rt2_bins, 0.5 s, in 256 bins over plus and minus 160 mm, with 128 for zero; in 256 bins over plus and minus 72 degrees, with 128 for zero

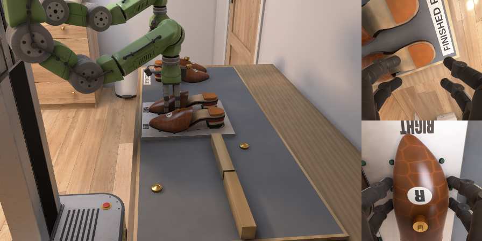R 445 -10 44, 0 -1 -100, 0 100 -1, 75, tips 19 -48 146, 18 43 146, -18 46 146, -18 -49 147. L 422 412 128, 0 0 -100, -93 38 0, 61, tips 19 38 146, 18 -38 146, -18 -39 147, -18 38 147. Base. Camera 384 -1086 565, 8 87 -48, 100 -8 1

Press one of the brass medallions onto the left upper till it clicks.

0 128 128 136 128 128 128 91 127 129 129 128 129 128 128 129 128 128 128 128 128 128 128 128 128 128 132 128 128 128 128 128 128 128 128 128 128 128 128 128 128 128
